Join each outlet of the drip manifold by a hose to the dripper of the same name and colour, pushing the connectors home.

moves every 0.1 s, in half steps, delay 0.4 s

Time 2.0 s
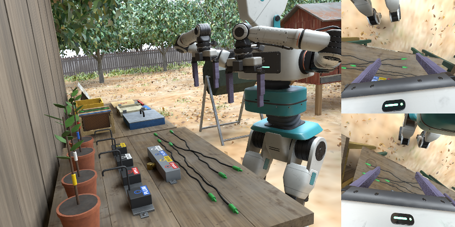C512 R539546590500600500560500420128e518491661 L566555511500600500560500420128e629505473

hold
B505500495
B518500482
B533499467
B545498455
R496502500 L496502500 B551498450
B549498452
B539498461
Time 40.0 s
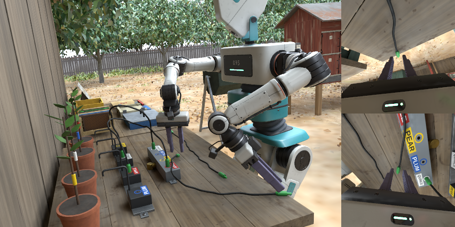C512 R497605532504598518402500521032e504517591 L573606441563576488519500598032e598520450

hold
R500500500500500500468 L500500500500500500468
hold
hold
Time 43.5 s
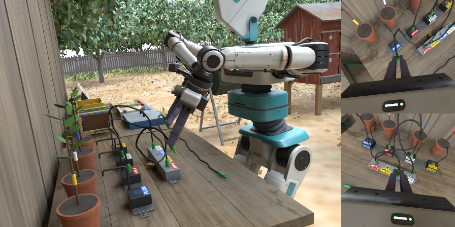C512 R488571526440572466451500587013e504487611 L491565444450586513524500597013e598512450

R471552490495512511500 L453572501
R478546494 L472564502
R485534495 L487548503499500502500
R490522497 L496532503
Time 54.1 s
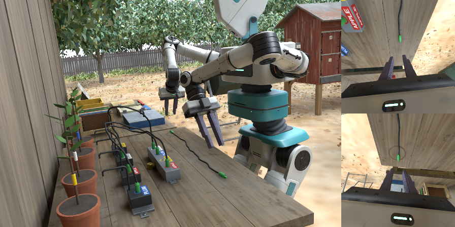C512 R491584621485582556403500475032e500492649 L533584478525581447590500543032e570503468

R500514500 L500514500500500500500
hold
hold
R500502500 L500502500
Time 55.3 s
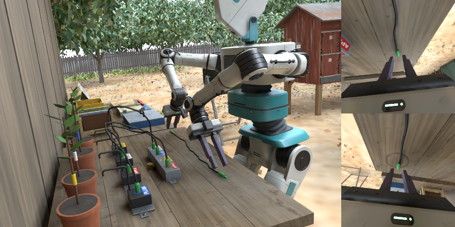C512 R490604626479577561406500467032e494509644 L535604481526576441592500540032e562515473

L500500500
R500500500500500500468 L500500500500500500468
hold
hold
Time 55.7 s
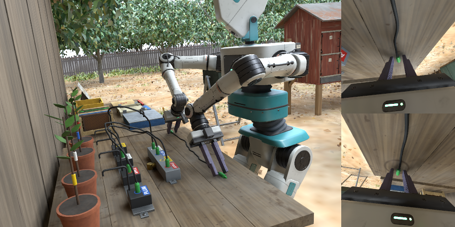C512 R491610625479576561406500467032e493514644 L535610481526576441592500540032e560519474

hold
hold
hold
hold
hold
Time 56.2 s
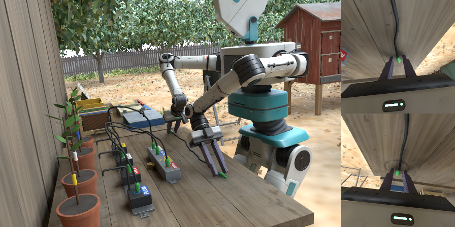C512 R490610625479576561406500467030e493514644 L535610481526576441592500540021e560519474

R500478500498502499500 L500478500502498501500
R499452497496504500500 L499452502504496502500
R495424493490512497500 L496426503511488505500e522452482
R488406488485520495500 L491410505516480508500e535442475
R482404482478526494500 L486408506520476510500
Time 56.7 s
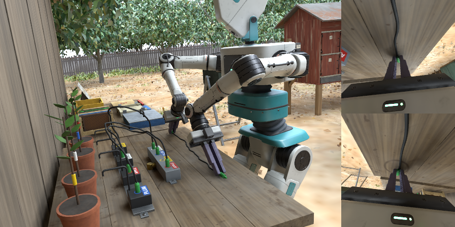C512 R491610625479577561406500467013e493514644 L535610481526577441592500540012e560519474

R477412478476528495500 L482416509522474511500
R471424473477528498500 L477426511521474512500
R468434469477528498500 L474438512520474514500
R468444466476528499500 L474448512519474516500
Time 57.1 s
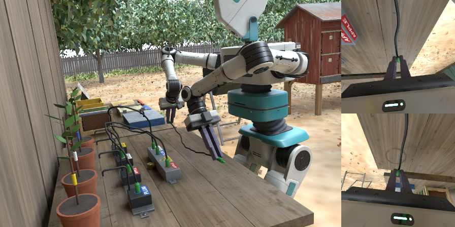C512 R489592623487583554403500477013e496505653 L533593482527583451587501550013e566509470

R466450465475528501500 L473452514518474518500
R465458463476528504500e508484506 L472460515516474517500
R463462462476528504500 L470464516515474519500
R464468460475528506500 L468470515514474520500
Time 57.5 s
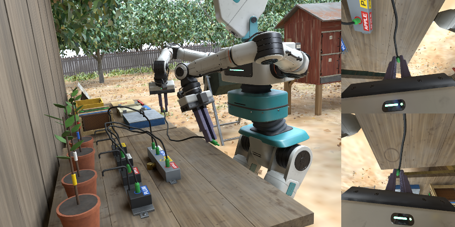C512 R482576617500592539400500499013e501500661 L528577485526592471575500566013e573502466

R464472460474528507500 L468474515514474520500
R460476458476526508500 L468478515514474520500
R459480460478528509500 L466482515514474522500
R460484458477528511500 L466486515511474523500
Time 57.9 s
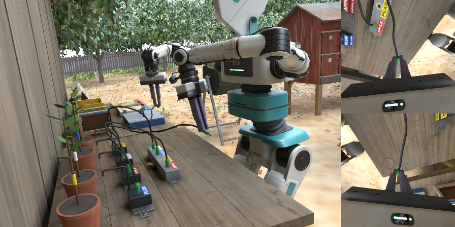C512 R475567609505598521402500521013e502497663 L522569488517598487560500580013e577500463

R460488458476528513500 L465488516511474523500
R459490457478528514500 L466490519510476525500
R459494457478528514500 L465494516508476524500e518496491
R459498457480528514500 L465498516508474524500
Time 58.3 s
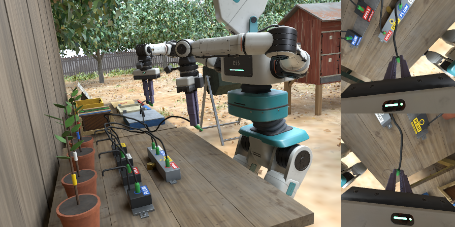C512 R466562600501600502409500541013e502497663 L515564491502600499543500590013e581499461

R459500457480528517500 L466500515506474525500
R459502456480526517500 L466504515503474526500
R460506458481526520500e499500497 L465508516503474526500
R459510460481528520500e497498492 L465510516503474526500
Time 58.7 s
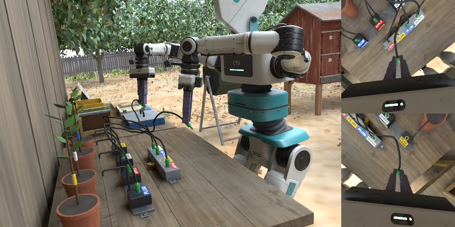C512 R457560590490599487420500560013e502498664 L507562495484599504525500597013e585499459

R460512458483528521500 L466512515501474525500
R460518458485528522500 L466516515499474524500
R461524461487528522500 L466520515498474526500
R460526463487528522500 L467524513497474525500
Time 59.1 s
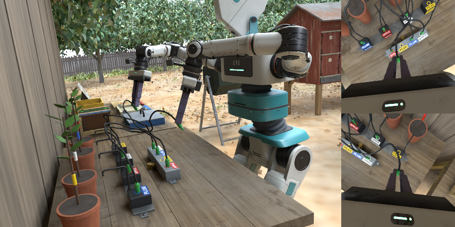C512 R448561581473594477434500575013e502499663 L499563498464593502505500600013e587500457

R462530464487528522500 L470528512497474525500
R462538464489528523500 L470534512495474524500
R466546465490528524500 L472538511492474525500e450518529
R468552469492530525500e480526432 L472546511492474525500
